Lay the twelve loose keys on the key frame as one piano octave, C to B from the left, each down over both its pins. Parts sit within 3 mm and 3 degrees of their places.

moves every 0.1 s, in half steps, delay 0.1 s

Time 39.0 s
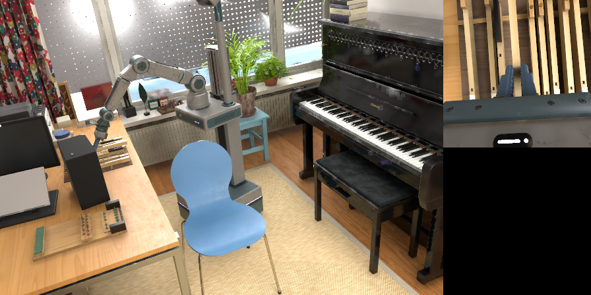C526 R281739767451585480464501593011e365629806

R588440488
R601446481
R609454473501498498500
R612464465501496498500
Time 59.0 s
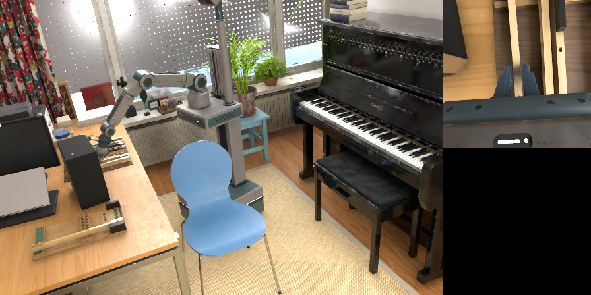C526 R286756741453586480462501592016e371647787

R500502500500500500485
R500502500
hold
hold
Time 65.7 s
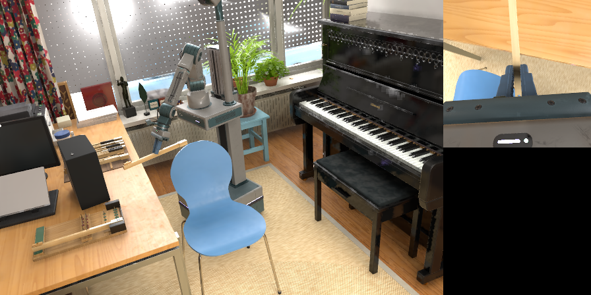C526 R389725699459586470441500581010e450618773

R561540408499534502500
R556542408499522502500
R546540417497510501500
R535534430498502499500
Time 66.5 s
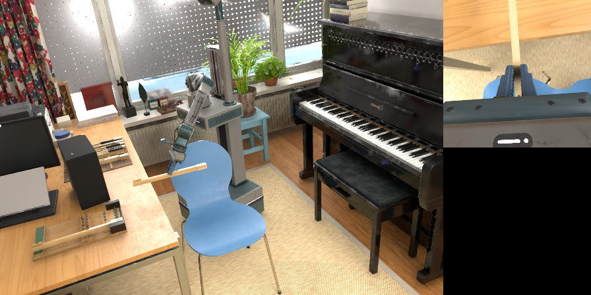C526 R408739668452586483466500594010e459658757

hold
hold
hold
B504500500
B511500500
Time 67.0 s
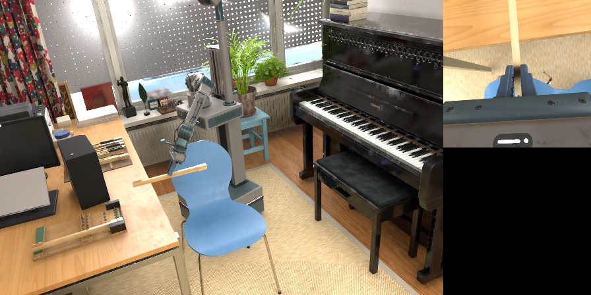C526 R408739667452586483466500594010e458658757

B520500501
B528500501
B536500501
B543500502
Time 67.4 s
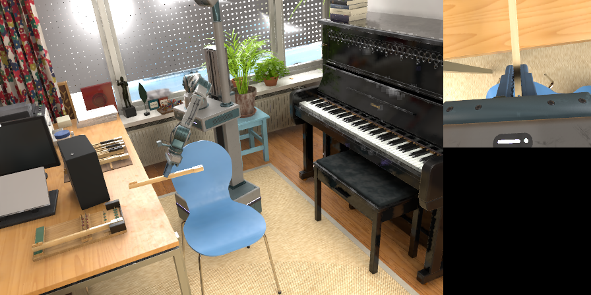C526 R402739662452586482466500594010e453658752

B549500502
B554500502
B559500503
B564500503
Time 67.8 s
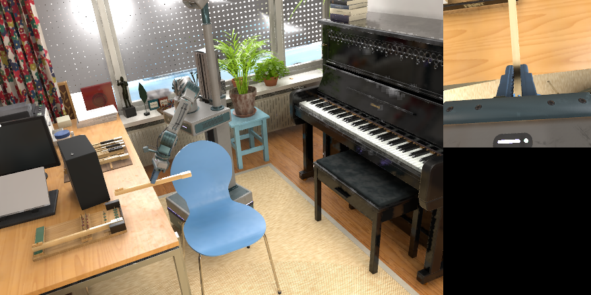C526 R387739649452586482466500594010e437658739

B567500503
B569500503
B571500503
B571501504
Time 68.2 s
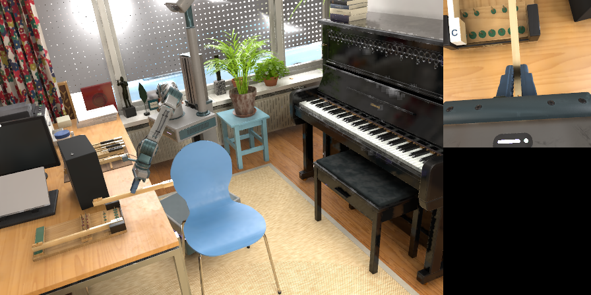C526 R365739631452586482465500594010e415658721

B570501503
B569500502
B567500500
B563500502
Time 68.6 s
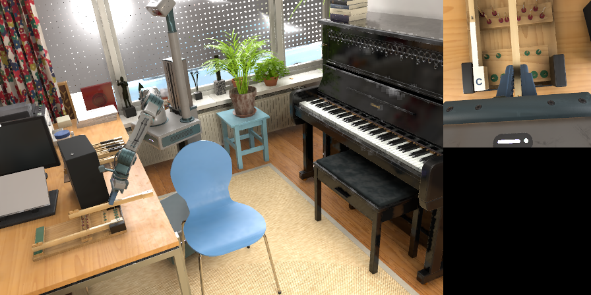C526 R344739612452586481464500593010e392658702

B558500502
B553500502
B547500502
B541500502
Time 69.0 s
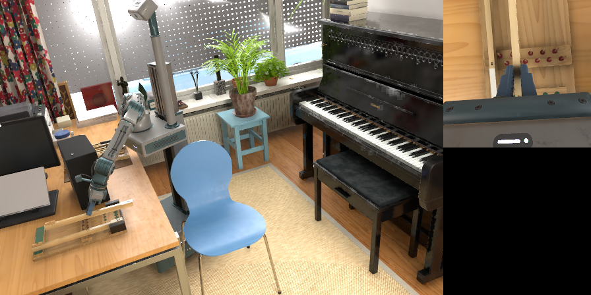C526 R325739595452586481463500593010e373658686

B534500502
B526500502
B518500501
B510500500
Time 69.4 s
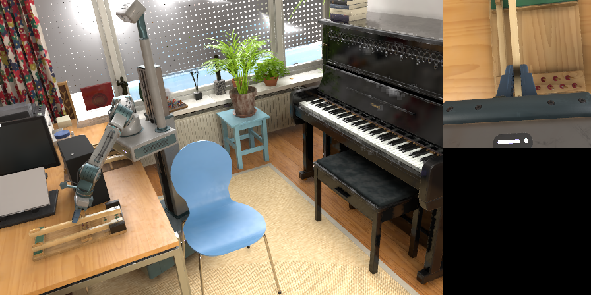C526 R314739585453586481463500593010e362658676

hold
hold
hold
hold
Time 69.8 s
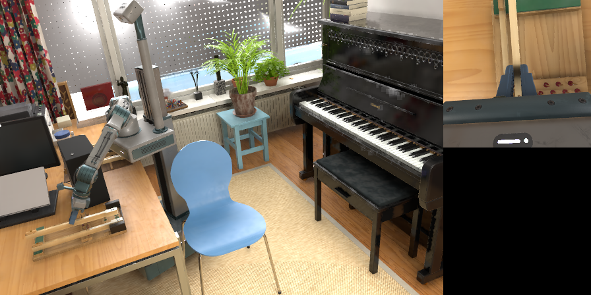C526 R312739583453586481463500593010e360658675

hold
hold
hold
R501506503
R502508505
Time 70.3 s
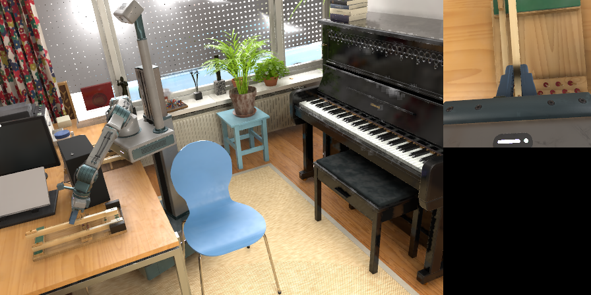C526 R312739583453586481463500593010e360658675

R504510506
R504510506
R504512506
R504512506
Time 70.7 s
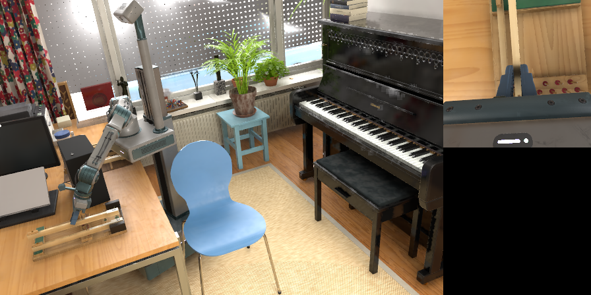C526 R313741585452586481463500593010e361658675

R503512503
R501512503
R500512500
R500512500
